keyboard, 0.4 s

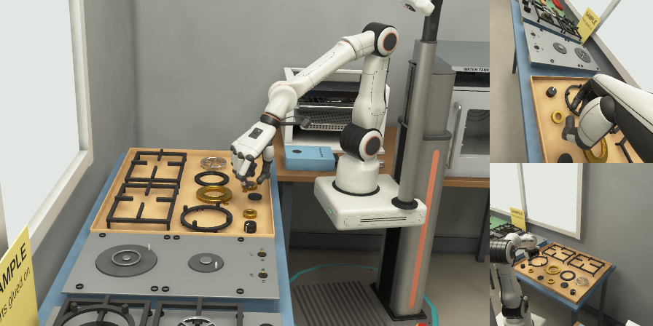R 56 776 1719, 0 100 0, -70 0 -71, 6, tips 24 47 154, 25 87 156, 9 62 106, -14 57 94, -31 56 85. Base. Camera 1676, 1 38 93, 100 -3 0

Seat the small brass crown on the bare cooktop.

> d1 f35 s1
